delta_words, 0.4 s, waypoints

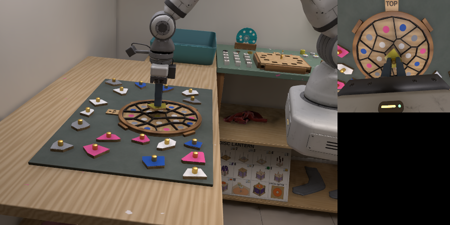R -5 385 988, 0 100 1, 4 -1 100, 11. Camera 447, 3 39 92, 100 -7 0

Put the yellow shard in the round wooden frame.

R down 14 near 2 tipaway 0 close 11
